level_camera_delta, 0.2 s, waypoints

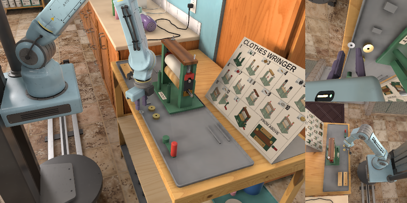R -33 593 812, 0 100 0, 65 0 76, 29. Base. Camera 644, 0 58 81, 100 -1 0

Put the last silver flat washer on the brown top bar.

R499516499 B500500500
